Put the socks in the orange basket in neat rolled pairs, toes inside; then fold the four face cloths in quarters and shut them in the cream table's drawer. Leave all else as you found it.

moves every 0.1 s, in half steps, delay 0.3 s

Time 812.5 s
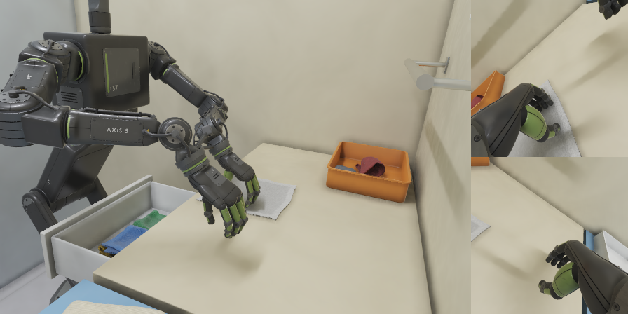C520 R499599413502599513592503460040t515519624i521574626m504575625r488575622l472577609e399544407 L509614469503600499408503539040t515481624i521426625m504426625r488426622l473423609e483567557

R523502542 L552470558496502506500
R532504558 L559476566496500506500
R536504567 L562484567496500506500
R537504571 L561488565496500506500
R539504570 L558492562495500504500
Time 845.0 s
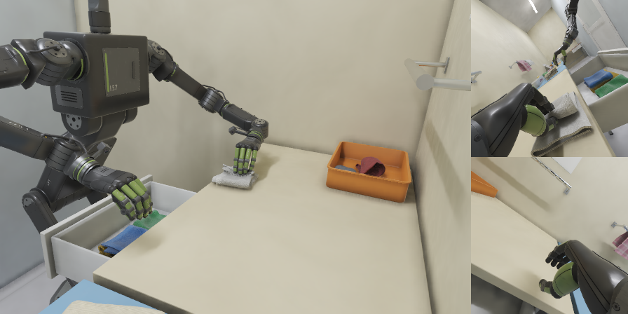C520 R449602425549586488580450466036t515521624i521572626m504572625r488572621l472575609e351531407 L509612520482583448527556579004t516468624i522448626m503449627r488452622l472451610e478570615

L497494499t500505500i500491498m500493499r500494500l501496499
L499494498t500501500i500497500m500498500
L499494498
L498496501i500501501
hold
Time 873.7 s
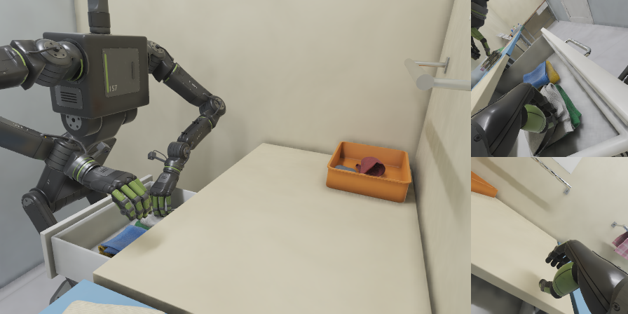C520 R449602425549586488579450466036t515521624i521572626m504572625r488572621l472575609e350531407 L443648506500600491536509593003t516466626i521448626m504448626r487451622l472451609e481575597

Li498512495
Lt501477491i498513495
L499496503504500498500m501507497
L499492503507500497500
L501488502511500495500
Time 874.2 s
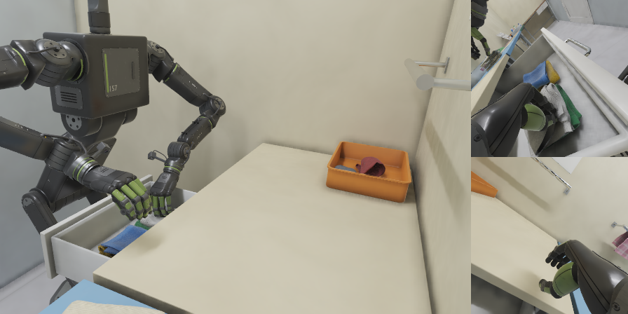C520 R449602425549586488579450466036t515521624i521572626m504572625r488572621l472575609e350531407 L443648506500600491536509593000t515463626i521447627m503449626r487452622l472451609e481575597

L501486502511500495500
L498488501511500495500
L499490503509500496500
hold
hold
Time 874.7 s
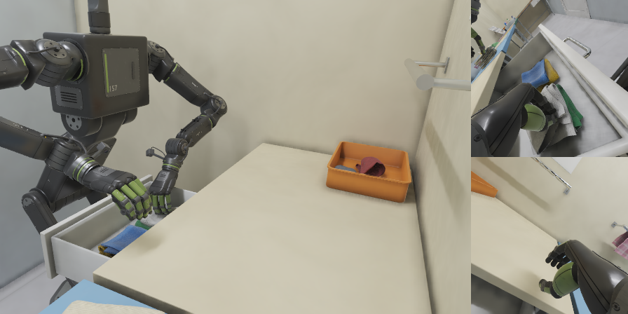C520 R449602425549586488579450466036t515521624i521572626m504572625r488572621l472575609e350531407 L443646507504600500536499593000t515463625i520447626m504449626r487453622l472451609e482574594

hold
L499498503502500499500
L501498506504500498500
L504498509506500498500
L506500513507500497500
L506500513509500496500
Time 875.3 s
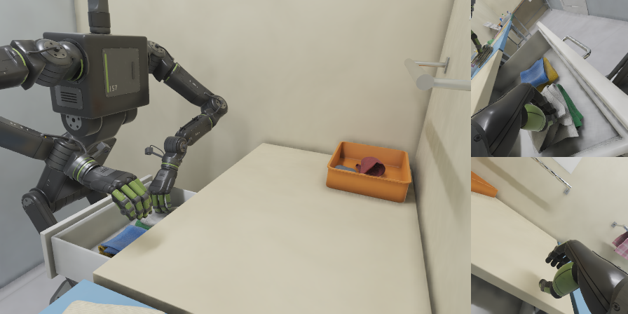C520 R449602425549586488579450466036t515521624i521572626m504572625r488572621l472575609e350531407 L443645507505600503536495593000t515463625i520447626m504450626r487453622l472451609e483574592

L506498513509500496500
L507498512509500496500
L506500513509500496500
L506500513509500496500
L506498513507500497500
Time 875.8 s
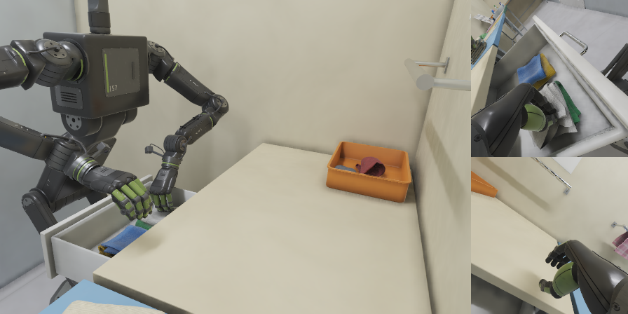C520 R449602425549586488579450466036t515521624i521572626m504572625r488572621l472575609e350531407 L445645510508599510536487592000t515463626i520447626m504450626r487453622l472451609e484572591

L505498511506500498500
L503500507504500498500
hold
L501498502502500499500
hold
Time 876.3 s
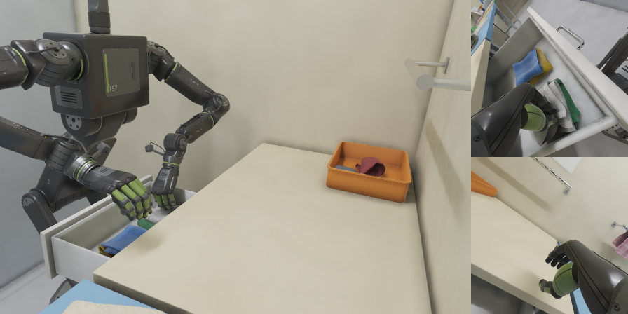C520 R449602425549586488579450466036t515521624i521572626m504572625r488572621l472575609e350531407 L447645513511598517535480591000t515463626i520447626m504450626r487453622l472451609e485571590

L499498503
Lt502477492m501505497
L498498501502500499500t501484494i500508497m500501498r500496500l500496501
L497498497504500498500t500497498i501496500m500492500r500492500l499490501
L498496494506500498500t500506499i500488500m500487500r500482501l500483501
L498496494506500498500t499508499i500488499m500488500r500487500l500488500
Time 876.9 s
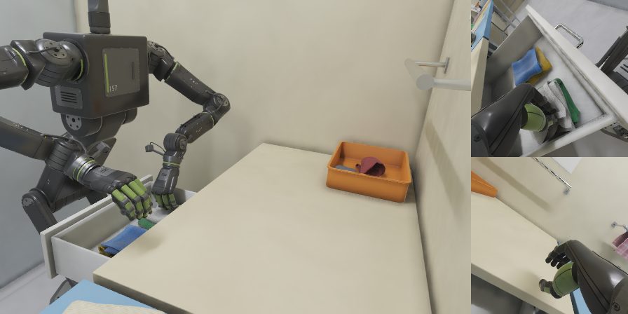C520 R449602425549586488579450466036t515521624i521572626m504572625r488572621l472575609e350531407 L447645513511598518535479591000t515463626i520447626m504450625r487453622l472451609e485571589

L496496495506500498500t500508500r500492500l501493499
L496496495506500498500t500504500i500497499m500498500
L496496495506500498500t500501500
L498494496i500501500l500499500
L498486496502500499500
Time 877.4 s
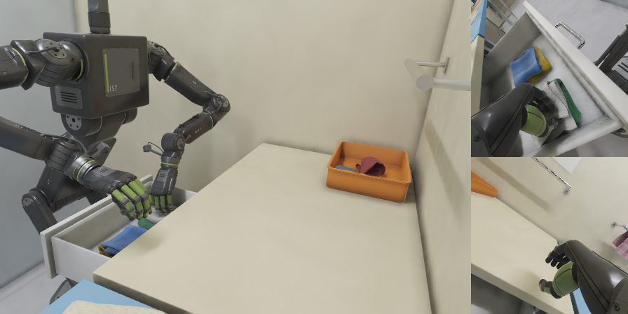C520 R449602425549586488579450466036t515521624i521572626m504572625r488572621l472575609e350531407 L446645512513596523535474590020t515471624i521435625m504435625r487436622l472434609e485571585

L499476498
L498464496
L499456494e514476487
L502452490501500502500
L505452487500500504500
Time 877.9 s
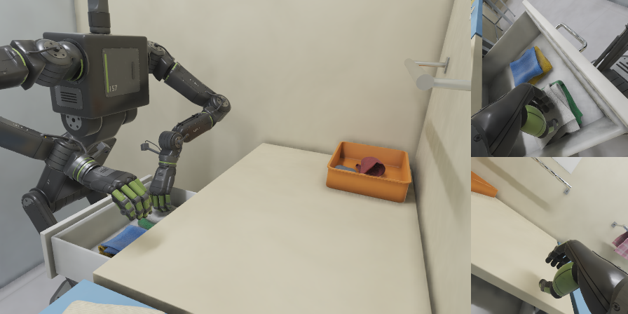C520 R449602425549586488579450466036t515521624i521572626m504572625r488572621l472575609e350531407 L446642510514596526535471589020t515471624i521436625m504436625r487436622l472433609e486570582

L505452482
L507456482499500503500
L508464483
L505474487501500502500
L503484492
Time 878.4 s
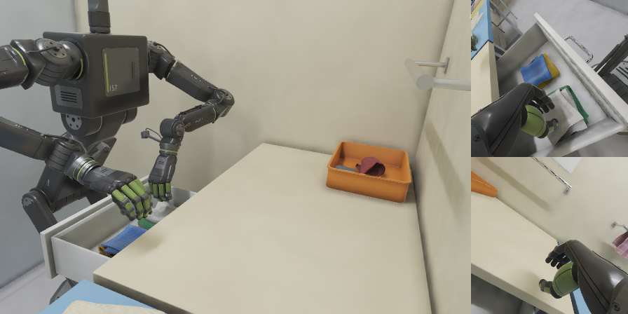C520 R449602425549586488580450466036t515521624i521572626m504572625r488572621l472575609e351531407 L447629506512596525535472589020t515471624i521436625m504436625r487436622l472433609e490563578

hold
hold
hold
L502490504498498501500t500512500i500487500m500488500r501489500l500488500
L503480507496496502500t500520500i500480500m500480500r501482500l499481500
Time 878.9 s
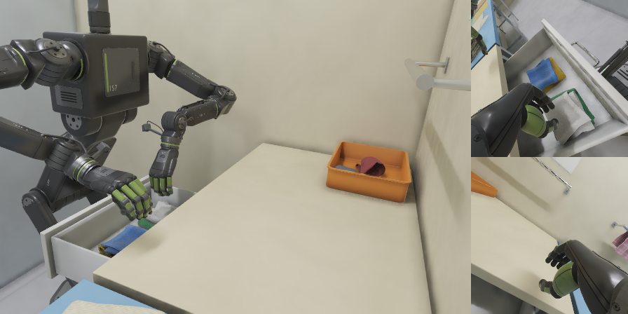C520 R449602425549586488580450466036t515521624i521572626m504572625r488572621l472575609e351531407 L448624503511596526535472589020t515471624i521436625m504436625r487436622l472433609e491561577

L507462510493494503500t500517500l500484500
L513446514490492502500r500490500
R500498509 L521434519486490504500l501497500
R500502515 L528430525485486505500
R499506527497502499500 L540438531485480505500
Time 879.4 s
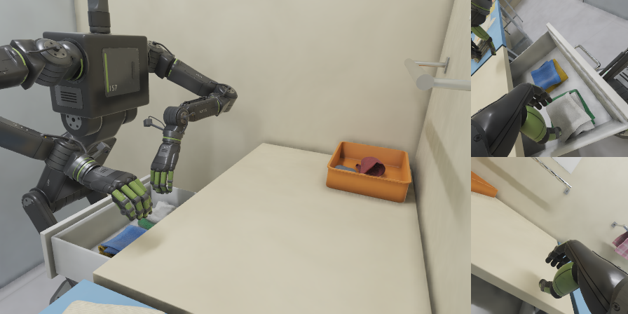C520 R449602425549586488579450466036t515521624i521572626m504572625r488572621l472575609e351531407 L450617505508597522532477592058t515490624i521417625m504416625r488418622l472414609e493559582

R497508538495502498500 L550450535488476503500
R496510550493502499500 L562462538490472502500
R492512556493502499500 L570468541492470501500e489466581
R488514558492504497500 L577472543492470501500
R486514554492504497500e539546500 L581474541491470500500
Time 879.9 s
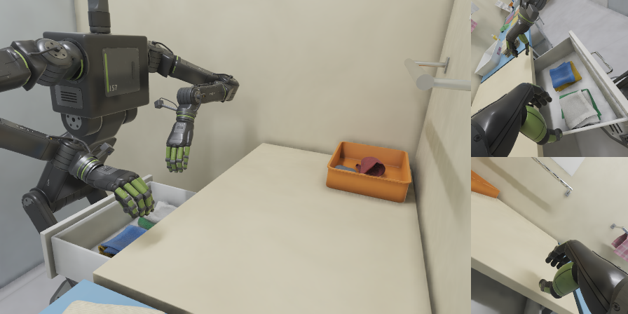C520 R449604433550585485578448466036t515521624i521572626m504572625r488572621l472575609e355537406 L462602512502599510514490599060t515491624i521416625m504416625r488415622l472413610e493551602

R483512551494502496500 L578480538493468499500
R479510546494502496500 L574482531493468499500
R473512544496500495500 L570484526493468499500
R471512543499498494500 L569486522495470498500
R467512540501496493500 L568488521495470498500
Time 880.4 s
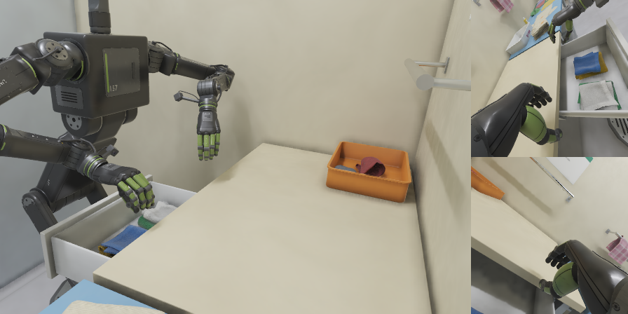C520 R445608446552583478576444467036t515521624i521572626m504572625r488572621l472575609e363548407 L483596522500600503485497599060t515491624i521416625m504416625r488415622l472413610e488544620

R465514539500496491500 L567488519494468496500
R463514540500496491500 L566488517494468496500
R458512540500496491500 L567488514494468496500
R456510539499496494500 L566490511495470498500
R455510537499498494500 L560492509495472498500
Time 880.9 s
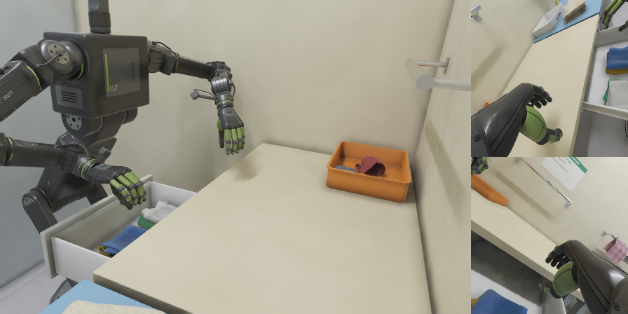C520 R438611456558579479573439469036t515521624i521572626m504572625r488572621l472575609e363555409 L500594527502600498460503591060t515491624i521416625m504416625r488415622l472413610e485543626

R458510529501498493500 L551496506497476497500e505494496
R462508523501498493500 L541496504497480497500e504498494
R473504514 L527496501497486497500e502502495
R482502510499498498500 L515498500497492499500
hold
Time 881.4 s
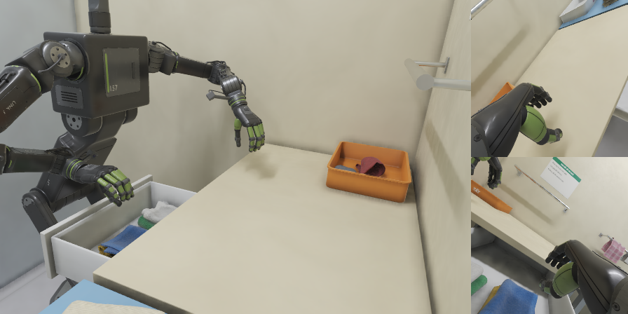C520 R427613465563575481569434470036t515521624i521572626m504572625r488572621l472575609e361563413 L516592529505600494438507578060t515491624i521416625m504416625r488415622l472413610e484542626

R496500502
L498498501
hold
hold
hold
R500500500
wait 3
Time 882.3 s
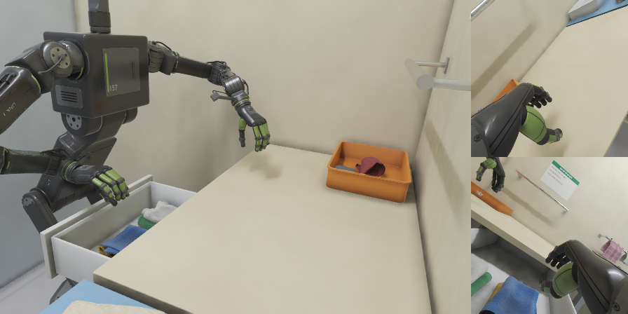C520 R424614467565574481568433471036t515521624i521572626m504572625r488572621l472575609e360564414 L519592529506600493434509575060t515491624i521416625m504416625r488415622l472413610e485542626

R491498504
R478498510502500499500e501504502
R462500519
R450502526502498499500
R438504533503496501500e466510517
R433504536504496500500e463512520
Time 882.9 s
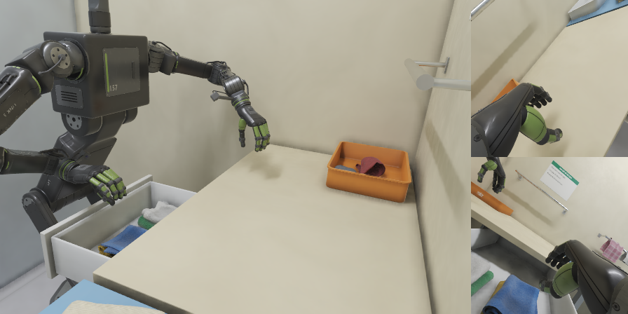C520 R421614468565574482568433470036t515521624i521572626m504572625r488572621l472575609e360565415 L519592529506600493434509575060t515491624i521416625m504416625r488415622l472413610e485542626

R435506537504496500500e466514521
R442508538504496500500e465516524
R448510536e469516524
R453510533504498500500e472514525
R462512532504496500500e473512523
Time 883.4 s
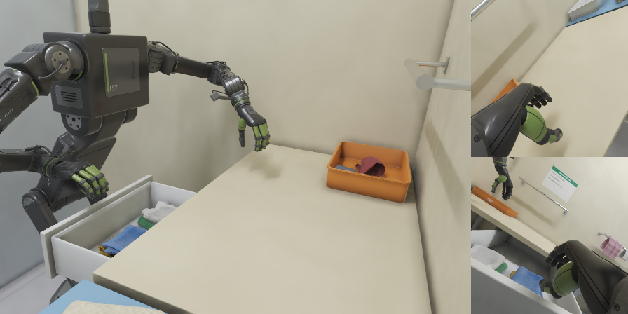C520 R403616478565575486569434470036t515521624i521572626m504572625r488572621l472575609e350569420 L519592529506600493434509575060t515491624i521416625m504416625r488415622l472413610e485542626

R465516530503496501500e479514522
R471520528504496500500
R479526527506496499500
R483540527504496500500
R488550527504496500500
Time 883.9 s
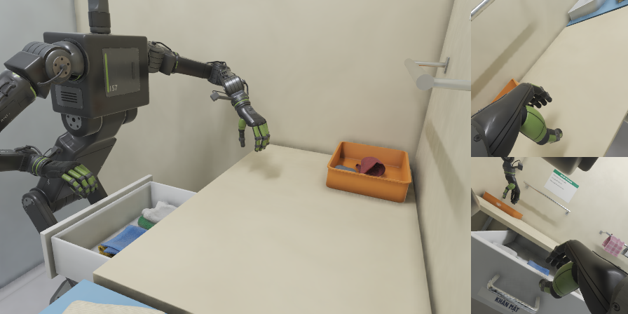C520 R393619486565575490570435470036t515521624i521572626m504572625r488572621l472575609e345572426 L519592529506600493434509575060t515491624i521416625m504416625r488415622l472413610e485543626

R491554526504496500500
R494552522504496500500
R497538514504498500500
R500522509
R502510504
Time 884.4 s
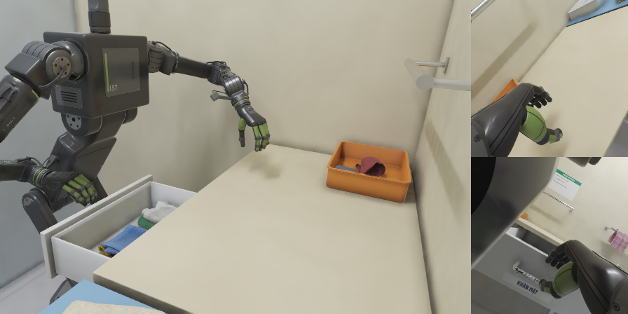C520 R390633494566575496571436470036t515521624i521572626m504572625r488572621l472575609e345581434 L519592529506600493434509575060t515491624i521416625m504416625r488415622l472413610e485542626

hold
hold
hold
R503502497t500504499i500497499m500499499r500496500l500496500
R507508495t501515497i500491498m500496499
R511514495t500505499i500497499m500499500
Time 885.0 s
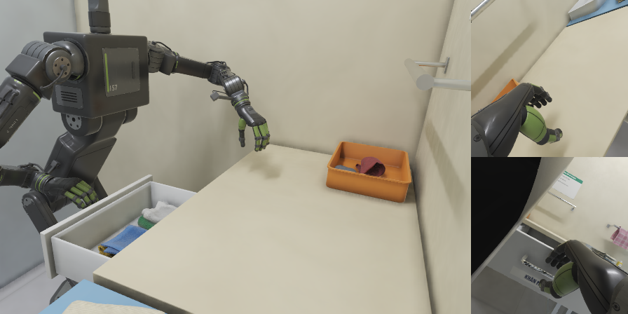C520 R390636495566575497571437469036t515521624i521572626m504572625r488572621l472575609e345582436 L519592529506600493434509575060t515491624i521416625m504416625r488415622l472413610e485542626

R513516494t501515496i500492498m500496499
R515516494t500499500i500500501m500499500
R515516494t501509498i500495499m500497499
R511514495t499490503i500504501m500500501
R507510495i500504501
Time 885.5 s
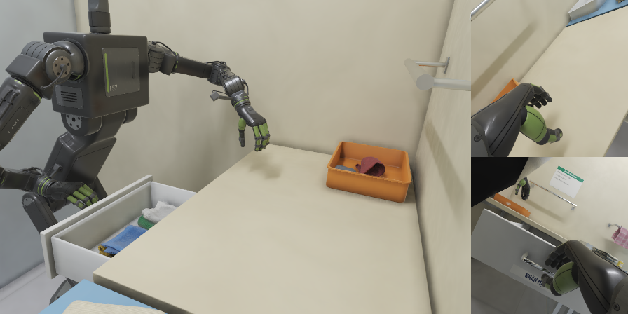C520 R392639494566575497571437469016t516535621i521564624m504569624r488568621l472571609e346583436 L519592529506600493434509575060t515491624i521416625m504416625r488415622l472413610e485542626

R505504496
R502500499
hold
hold
Rt500505500i500495500m500495500r500496500l500495500
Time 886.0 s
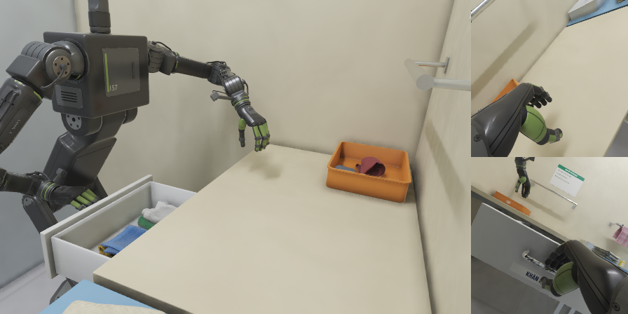C520 R395642493566575497571437469027t515526624i521568625m504568625r488568621l472571609e348584436 L519592529506600493434509575060t515491624i521416625m504416625r488415622l472413610e485542626

hold
Rt500505500i500495500m500495500r500496500l500495500
Rt500504500i500495500m500495500r500496500l500495500
Rt500504500i500495500m500495500r500496500l500495500
Rt500504500i500495500m500495500r500496500l500495500
Rt500504500i500499500m500495500r500496500l500495500
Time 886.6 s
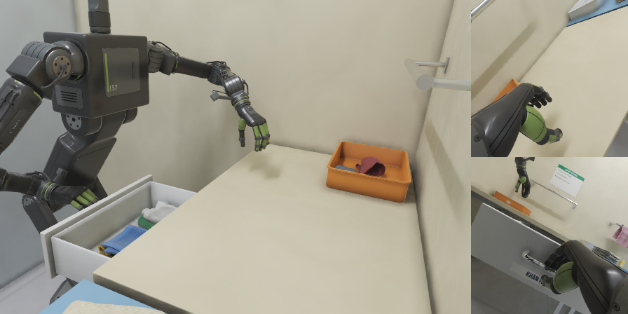C520 R395642493566575497571437469015t515532624i521562625m504562625r488563621l472564609e348584436 L519592529506600493434509575060t515491624i521416625m504416625r488415622l472413610e485542626

Rt500504500m500495500r500496500l500495500
Rt500504500m500495500r500496500l501501500
Rt500504500m500495500r500496500
Rt500504500m500500499r500496500
Rt500503500i500498500m500498499r500494500
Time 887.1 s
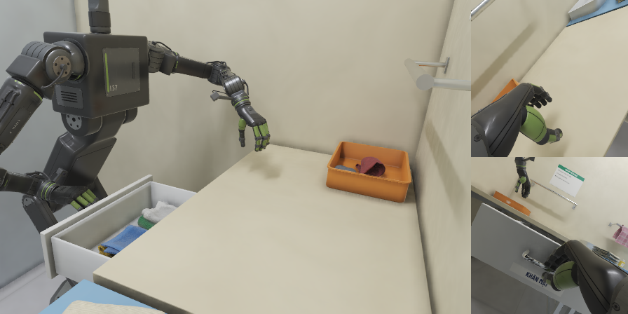C520 R395642493566575497571437469005t515537624i521560626m504555626r488557621l472559609e348584436 L519592529506600493434509575060t515491624i521416625m504416625r488415622l472413610e485542626

Rt501514494i500491497m501494497r500498499
Rt504528486i499483493m501489495r500496498l500499500
Rt506536477i499478489m501487493r501494497l500498500
R498496501t505534479r501495498
Rm501490495l500498499
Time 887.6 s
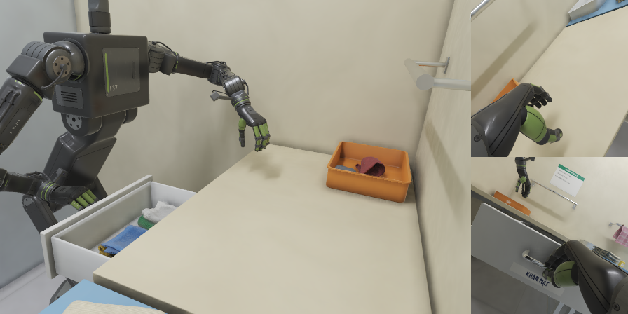C520 R395643493566575497571437469000t515543623i521557625m504552625r488553621l473561609e348584436 L519592529506600493434509575060t515491624i521416625m504416625r488415622l472413610e485542626

Rt504531481m501492496r500497499l500497499
hold
Rm500491495l499498500
hold
hold
R497490499
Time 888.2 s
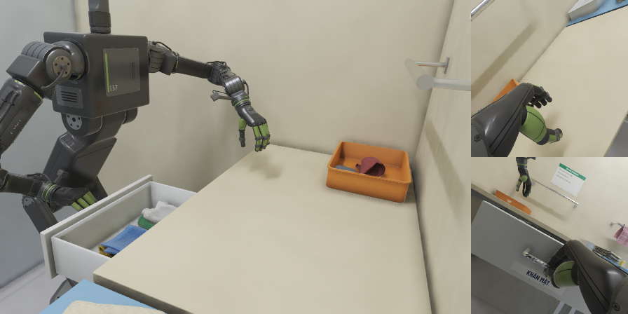C520 R395643493565576498572437470000t516546622i516555624m504549624r488550620l473559609e348584436 L519592529506600493434509575060t515491624i521416625m504416625r488415622l472413610e485542626

R499490498i503480491l499497499
R507490495
R515490494500500496500e512500493
R524490490t503531481i499484493m501494496r500498499l498499500
R535490485499502494500t503532481i498487494
R544490481499502494500t505534480i497485493m500495497l499500501
R550490478499502494500t505534479
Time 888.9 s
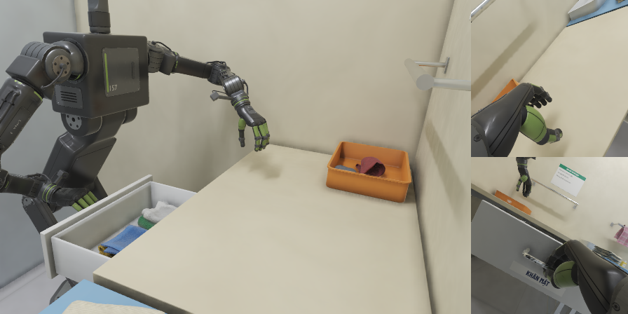C520 R397644492566575498571436470000t516544622i522552623m505545622r488548619l474557608e350584435 L519592529506600493434509575060t515491624i521416625m504416625r488415622l472413610e485542626

R553488477499500494500l499499500
R554488479499500492500i494489494
R554488479499502492500
R551486478499502492500
R551486478
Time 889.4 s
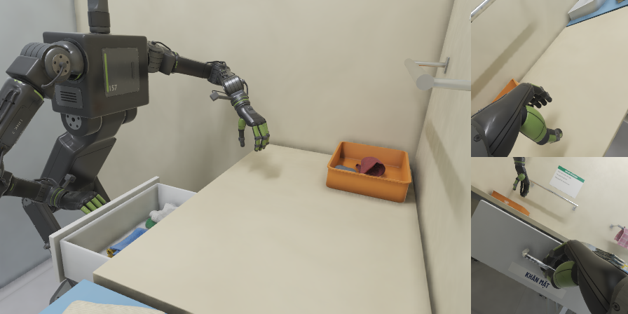C520 R405644488569573497569434471000t516544622i526549623m504544622r488547619l475556608e352584433 L519592529506600493434509575060t515491624i521416625m504416625r488415622l472413610e485542626

R551486478498500494500
R553486477497500493500e525496487
R553486477499502492500i495488494e527498486
R553486477499502492500
R554486479i494489494
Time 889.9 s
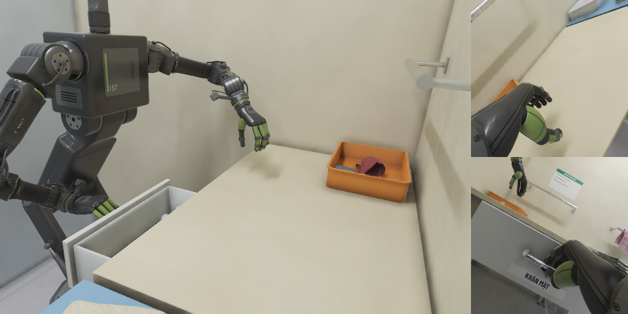C520 R417644483572569495566429473000t516545622i525549623m504544622r488547619l474556608e358584431 L519592529506600493434509575060t515491624i521416625m504416625r488415622l472413610e485542626

R554486479499500494500i494491495
R553486477499500492500i496488494
R553486477499502492500i498485493
R553486477497502493500i495488493
R553484477t505533480i495489494
